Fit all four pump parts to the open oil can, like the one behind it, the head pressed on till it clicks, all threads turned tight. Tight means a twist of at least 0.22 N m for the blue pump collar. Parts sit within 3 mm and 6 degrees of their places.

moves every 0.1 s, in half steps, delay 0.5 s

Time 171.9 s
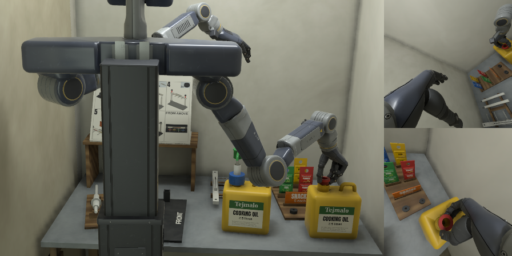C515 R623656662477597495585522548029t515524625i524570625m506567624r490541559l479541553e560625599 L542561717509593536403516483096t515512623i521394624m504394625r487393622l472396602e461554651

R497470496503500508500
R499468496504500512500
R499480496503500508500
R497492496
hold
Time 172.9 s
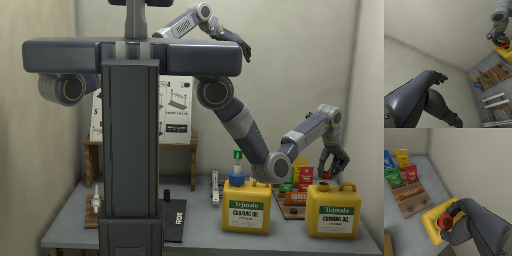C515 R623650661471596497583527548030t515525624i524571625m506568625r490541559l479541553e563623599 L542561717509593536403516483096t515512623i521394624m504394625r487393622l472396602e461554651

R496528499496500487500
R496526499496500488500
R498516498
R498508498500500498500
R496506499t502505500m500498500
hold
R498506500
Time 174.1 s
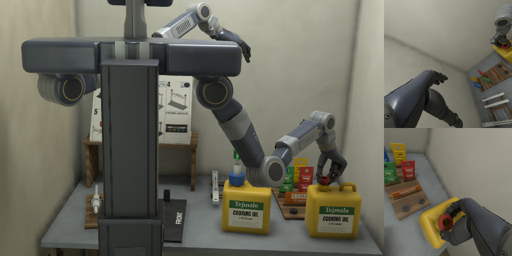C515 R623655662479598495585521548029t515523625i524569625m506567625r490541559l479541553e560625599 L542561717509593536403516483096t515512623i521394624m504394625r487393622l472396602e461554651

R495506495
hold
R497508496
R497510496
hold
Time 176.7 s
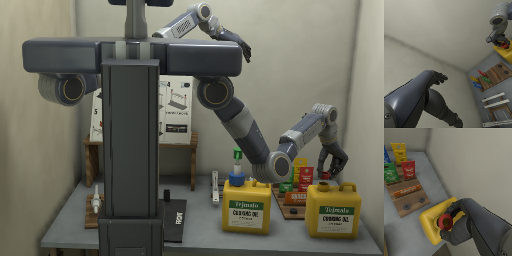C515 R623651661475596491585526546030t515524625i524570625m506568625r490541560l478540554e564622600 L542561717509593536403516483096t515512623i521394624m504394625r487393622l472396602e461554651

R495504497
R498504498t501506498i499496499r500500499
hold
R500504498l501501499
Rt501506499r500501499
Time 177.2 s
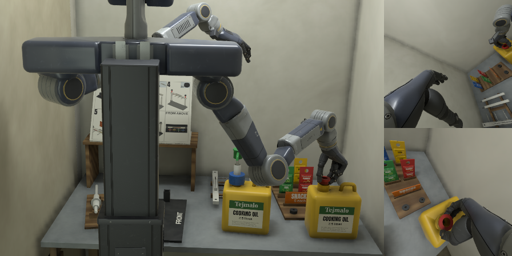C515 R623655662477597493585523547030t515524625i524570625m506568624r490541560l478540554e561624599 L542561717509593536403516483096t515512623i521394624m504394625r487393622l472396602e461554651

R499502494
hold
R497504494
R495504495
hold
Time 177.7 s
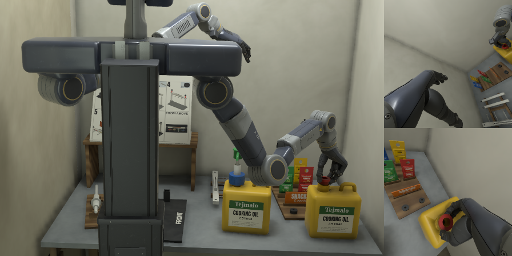C515 R623656662477597493585523547029t516524624i524570625m506566624r490541559l478541554e561624599 L542561717509593536403516483096t515512623i521394624m504394625r487393622l472396602e461554651

R495506497
hold
R495508497
hold
hold
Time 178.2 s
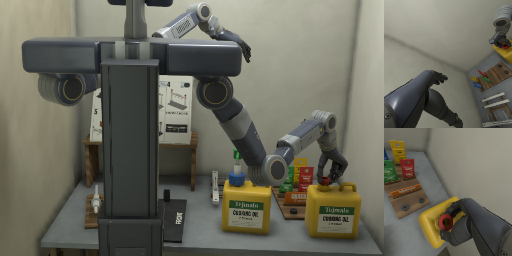C515 R623655661478597493585523547029t516524624i524570625m506567624r490542559l479541553e561625599 L542561717509593536403516483096t515512623i521394624m504394625r487393622l472396602e461554651

hold
hold
Rt499506499
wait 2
R495494497
R495480497
R496470499501500506500
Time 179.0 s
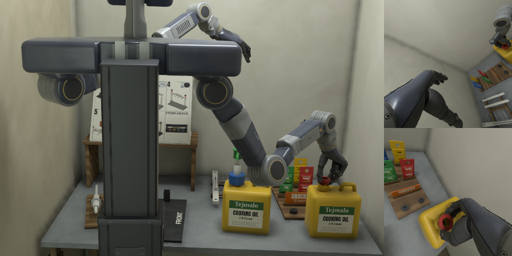C515 R623656661478597493585523547029t516524624i524570625m506567624r490542559l479541553e561625599 L542561717509593536403516483096t515512623i521394624m504394625r487393622l472396602e461554651

R495468497503500508500
R497480496
hold
R498498498
Rt502505499
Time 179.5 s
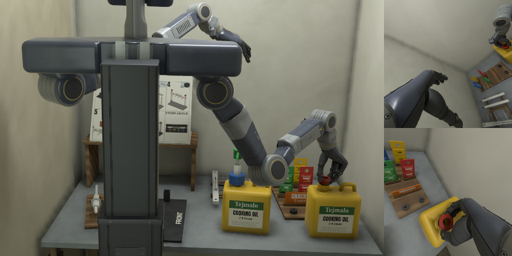C515 R623653661476597493585524547030t514525624i524571625m506568625r490542559l479541553e562624599 L542562717509593536403516483096t515512623i521394624m504394625r487393622l472396602e461554651

hold
hold
hold
R498508498499500496500
R498518498497500492500
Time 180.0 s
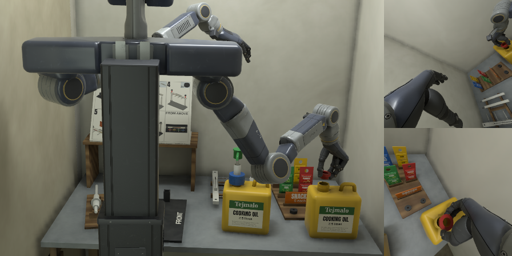C515 R622650661474596494584526547030t514525624i524571625m506568625r490542559l479541553e563623600 L542562717509593536403516483096t515512623i521394624m504394625r487393622l472396602e461554651

R498518500497500492500
R498514500
R498512498
R497510496
hold
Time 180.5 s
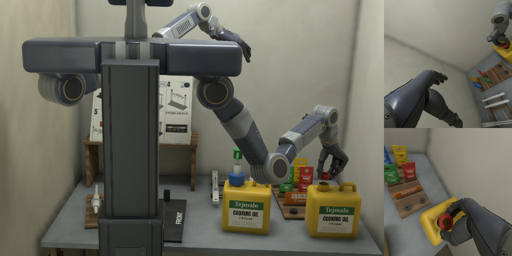C515 R623652661476597493585524547030t515525624i524571625m506568625r490542559l479541553e562624599 L542561717509593536403516483096t515512623i521394624m504394625r487393622l472396602e461554651

hold
hold
Rt500503500i499498500
Rt499500500i500500501
Rt500499500i500502500m500502500
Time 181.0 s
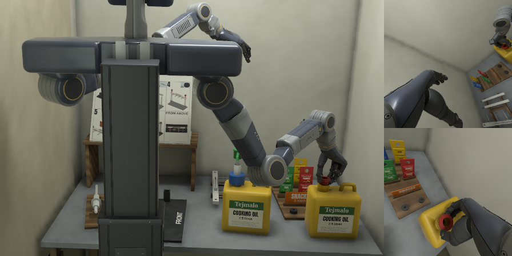C515 R623655661478597492585523547029t515525624i524571625m506568624r490542559l479541553e560625599 L542561717509593536403516483096t515512623i521394624m504394625r487393622l472396602e461554651

Rt500497500i500503500m500503500
Rt501496500i500505500m500505500
Rt500492500i500510500m500511501r500500502l500499501
R498500498t500489500i500515500m500517501r500499504l500499504
Ri500509500m500519501r500499505l500499504
Ri500502500m500511501r500499504l500499504
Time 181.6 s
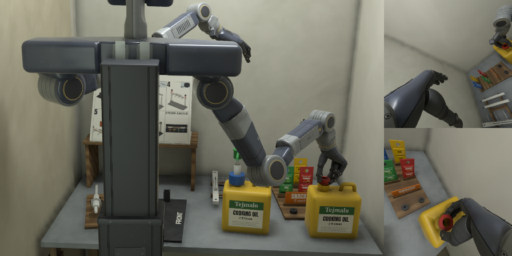C515 R623655661478597493585523547032t515523624i524571625m506569624r490542559l479541553e560625599 L542561717509593536403516483096t515512623i521394624m504394625r487393622l472396602e461554651

Rm500501500r500499503
Rm500496500r500500502
Rr500500501l501500501
Rr500500501
R498498498
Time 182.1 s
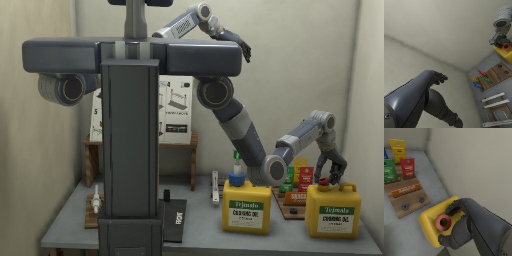C515 R623656661478597492585523547060t515511624i524585625m506587625r490541564l478540558e560625599 L542562717509593536403516483096t515512623i521394624m504394625r487393622l472396602e461554651

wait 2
R496494499501486492500
R494492501500474486500e498502486
R494490501498470486500
R494490501498468486500
R494492499498468486500
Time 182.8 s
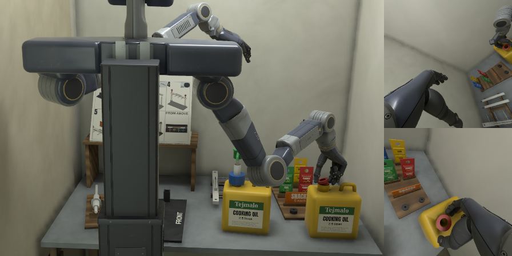C515 R623656662478597492585523547058t515510624i524584625m506584625r490540566l479539559e560625599 L542562717509593536403516483096t515512623i521394624m504394625r487393622l472396602e461554651

R494492501498468486500
R494494501498468486500
R494496499498468486500
R494498499500468486500
R494500499500468486500
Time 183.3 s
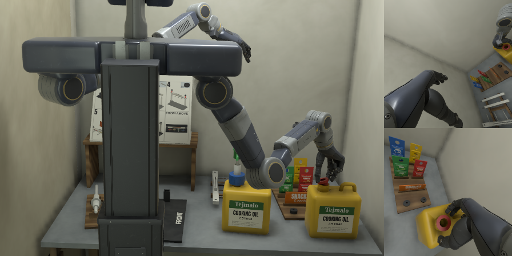C515 R622654662494599487571514569058t515510624i524584625m506584625r490540566l479539559e559626596 L542561717509593536403516483096t515512623i521394624m504394625r487393622l472396602e461554651

R494502499498468486500
R494502499498470486500
R494504499498470486500e484508503
R496506499498468486500e479512509
R494506499500470488500
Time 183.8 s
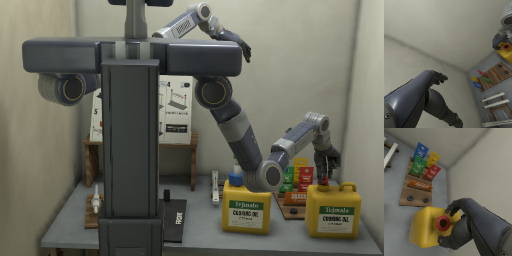C515 R622654663512598486548507588058t515510624i524584625m506584625r490540566l479539559e556628593 L542561717509593536403516483096t515512623i521394624m504394625r487393622l472396602e461554651

R494504499500474490500e488506502
R498500498499486492500
hold
R498498498500500500500
hold
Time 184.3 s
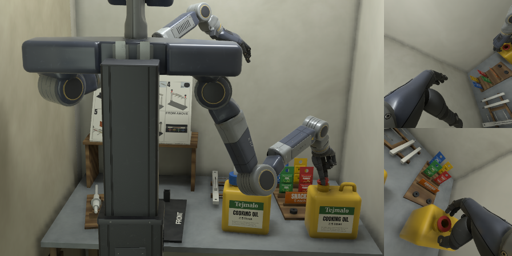C515 R621655663528595490521504598058t515510624i524584625m506584625r490540566l479539559e551630592 L542562717509593536403516483096t515512623i521394624m504394625r487393622l472396602e461554651

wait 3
Rt500505500i500495500m500495500
hold
Ri500495500m500495500
Rt500504500i500495500m500495500
Rt500504500i500495500
Rt500504500i500495500m500496500
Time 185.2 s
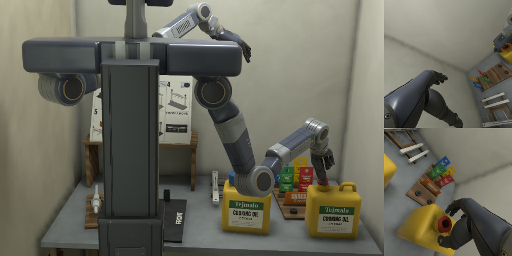C515 R621655663532594491515504599058t515510624i524583625m506583625r490540566l479539559e550630593 L542561717509593536403516483096t515512623i521394624m504394625r487393622l472396602e461554651

Rt500504500i500495500m500496500
Rt500504500i500495500m500496500
Rt500504500i500495500m500496500
Rt500499500i499500500m501496500
Rt500499500i500501500m501496501
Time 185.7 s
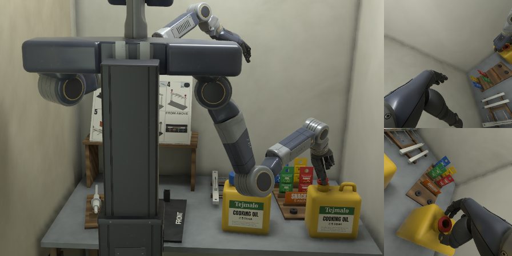C515 R621655663532594491515504599043t515517624i524575625m506575625r490540566l479539559e550630593 L542562717509593536403516483096t515512623i521394624m504394625r487393622l472396602e461554651

Rt500503499i500497499m501500500
Rt500508499i500495499m500498499r500500499l500500499
Rr500500497l500500497
Rt501508499m499497499
Rt501508499i499495500m499496499r500500497l501500497
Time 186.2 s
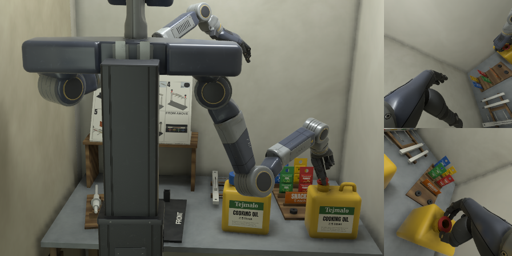C515 R621655663532594491515504599036t515519625i524571626m506570625r490540566l479539559e550630593 L542562717509593536403516483096t515512623i521394624m504394625r487393622l472396602e461554651

Rr500500497l501501498
Ri499495499l501501498
Rr500500497l500500498
R499496496501500504500
R501490496504500513500m500497499r500501497l500500498
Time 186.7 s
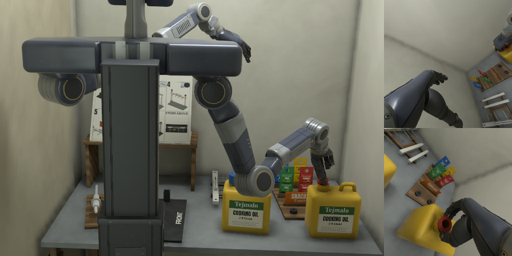C515 R621655663532594491515504599034t515521624i524570625m506570625r490540563l479539557e550630593 L542561717509593536403516483096t515512623i521394624m504394625r487393622l472396602e461554651

R503488495506500521500
R505490495506500523500
R506494497508500523500r500501499l500501499
R506496497508500523500
R503496495508500523500
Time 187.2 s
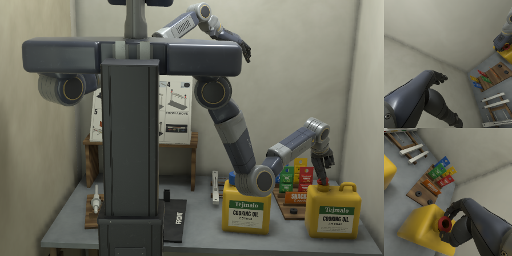C515 R621655663527596492515504599034t515521624i523570625m506570625r490540559l479540553e552630593 L542562717509593536403516483096t515512623i521394624m504394625r487393622l472396602e461554651

R503494495506500521500r499501499l500501499
R502494498505500515500
R500496498503500508500
hold
hold
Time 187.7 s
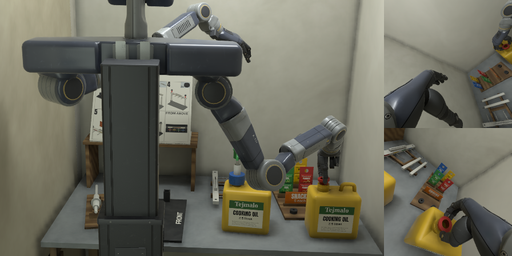C515 R622654663505600499514500599034t515521624i523570625m506570625r490542557l478541552e560625594 L542561717509593536403516483096t515512623i521394624m504394625r487393622l472396602e461554651

hold
hold
hold
hold
R500502498500500502500
R500504498501500504500
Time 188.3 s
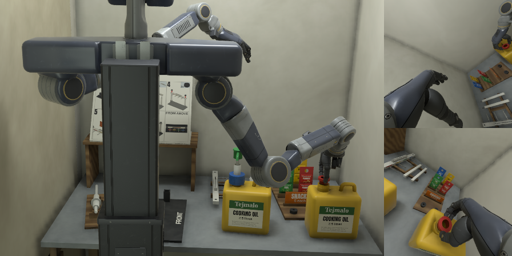C515 R623653663497600501514499599034t515521624i523570625m506570625r490542557l478542551e562623595 L542562717509593536403516483096t515512623i521394624m504394625r487393622l472396602e461554651

R498502498
R498502498
hold
R497500496
R499500496t500509498i500495499
hold
R500500498t500510498i499494499r500501499
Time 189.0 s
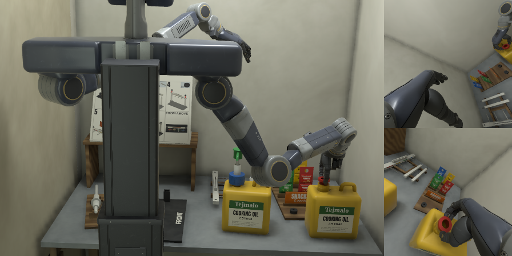C515 R623654663496600501514499599034t515521624i523570625m506570625r490542557l478542551e562623595 L542561717509593536403516483096t515512623i521394624m504394625r487393622l472396602e461554651

R500500500t500511498i499493498m501496499
hold
R498502498
Ri499493499
R498504498
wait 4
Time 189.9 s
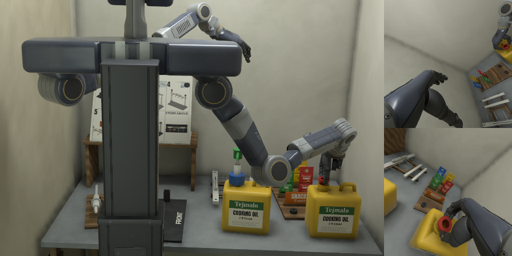C515 R623655663496600501514499599033t515521624i524570625m507570625r490543556l478542551e563623595 L542561717509593536403516483096t515512623i521394624m504394625r487393622l472396602e461554651

hold
R497500496498506500500
R497496496498512500500
R497496496500520500500
R497498496502526500500t502509498i499494498m499497499
R497500496500518500500t504508499i499495499
R498500498
R498502498t505509499i499494499
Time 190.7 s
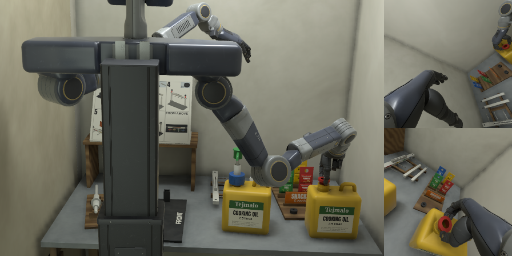C515 R623655663496600501517500599033t514522624i524570625m507570625r490543556l478542551e562624595 L542562717509593536403516483096t515512623i521394624m504394625r487393622l472396602e461554651

Rt505510498m500497499
R498502498t504511498i499493498
hold
hold
hold
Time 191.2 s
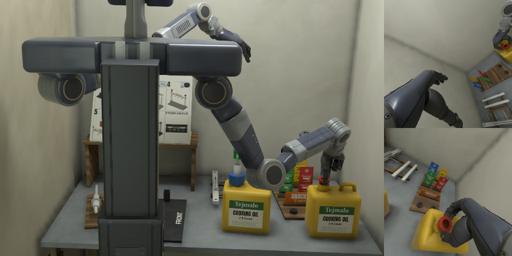C515 R623655663496600501530500595033t513522624i524570625m506569625r490543556l478542551e559626595 L542561717509593536403516483096t515512623i521394624m504394625r487393622l472396602e461554651

hold
R498498498500506500500
R498496498500512500500
R498496498502520500500
R498498498502524500500
R498498498500516498500
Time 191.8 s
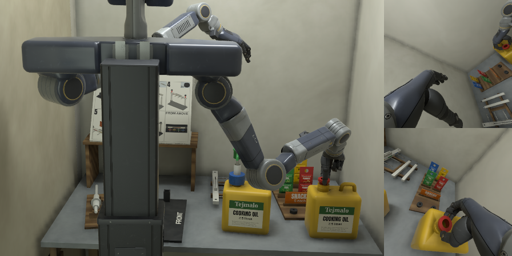C515 R623655663496600501530500595032t514522624i524570625m506569625r490543556l478542551e559626595 L542561717509593536403516483096t515512623i521394624m504394625r487393622l472396602e461554651

R498500498
R498502498
hold
R498500498
hold
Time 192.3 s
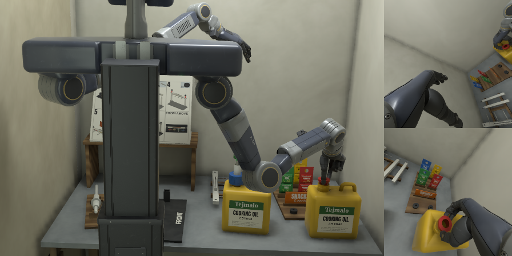C515 R623655663496600502545500589032t515522624i524570625m506569625r490543556l478542551e555628595 L542561717509593536403516483096t515512623i521394624m504394625r487393622l472396602e461554651

hold
hold
hold
R498502498
R497506496502500502500
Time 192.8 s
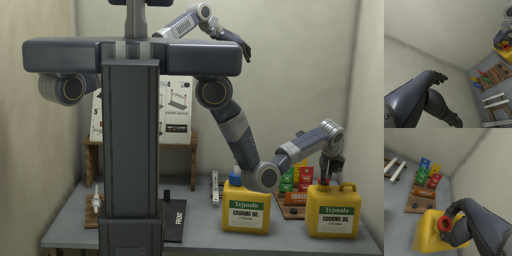C515 R623656663496600502545500589032t515522624i524570625m506569625r490543556l478542551e555628595 L542561717509593536403516483096t515512623i521394624m504394625r487393622l472396602e461554651

R499508496
R499508496
hold
hold
Rt501508499i499494499m500499500
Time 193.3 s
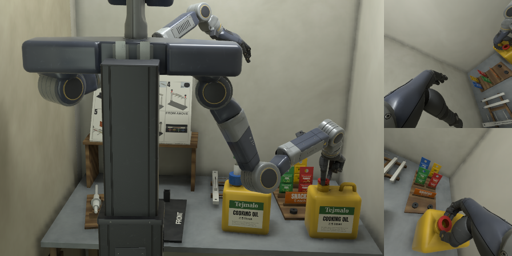C515 R623656663496600502545500589032t515522624i524570625m506569625r490543556l478542551e555628595 L542561717509593536403516483096t515512623i521394624m504394625r487393622l472396602e461554651

Rt500503500i500498500
Rt500499500i500501500m500501500
Rt500498500i500502500m500502500
Rt500497500i500503500m500504500
Rt500496500i500504500m500505500
Rt500492500i500508500m500510500r500498503l501498502
Rt500494500i500507500r500497504l501497503
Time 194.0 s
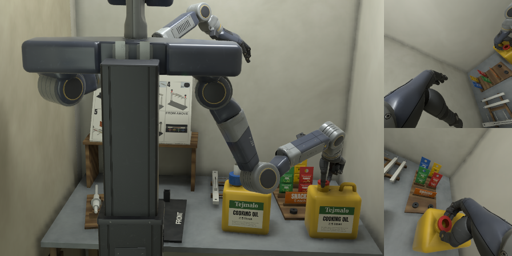C515 R623657662496600503545499589034t515521624i524571625m506569625r490543556l478542551e555628595 L542562717509593536403516483096t515512623i521394624m504394625r487393622l472396602e461554651

Rr500498507l500499504
Rl500499503
R498498498r500499503
Rr500500502l501500502
Rr500500502l501500502
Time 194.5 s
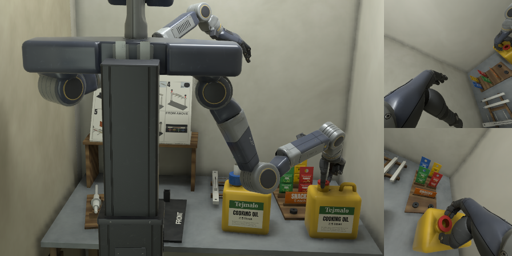C515 R623658662496600503545500589051t515514624i524579625m506579625r490541558l479540553e554628595 L542561717509593536403516483096t515512623i521394624m504394625r487393622l472396602e461554651

Rr500500502
Rr500500502l500500502
R498494498
R498472498l500500502e513492496
R492448501
R468444515499490496500
R436456533497480492500i500501500
